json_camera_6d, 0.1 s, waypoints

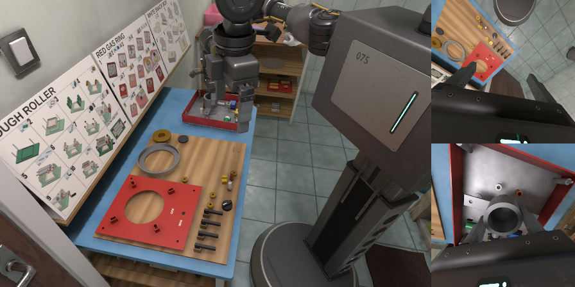R -23 -224 1238, 0 73 69, -24 -67 71, 72. L 30 -70 501, 0 73 69, 33 65 -69, 110. Base. Camera 779, 0 -73 -69
{"right": {"position": [-0.023, -0.224, 1.238], "rotation": [-0.970, 0.167, -0.177, -0.243, -0.666, 0.705], "gripper": 0.072}, "left": {"position": [0.030, -0.070, 0.501], "rotation": [0.943, -0.228, 0.242, 0.332, 0.646, -0.687], "gripper": 0.110}, "base": [0.000, 0.000, 0.000]}

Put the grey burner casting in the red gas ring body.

{"right": {"position": [-0.022, -0.221, 1.241], "rotation": [-0.972, 0.163, -0.167, -0.234, -0.668, 0.707], "gripper": 0.062}, "left": {"position": [0.031, -0.070, 0.501], "rotation": [0.943, -0.227, 0.242, 0.332, 0.647, -0.687], "gripper": 0.110}, "base": [0.000, 0.000, 0.001]}
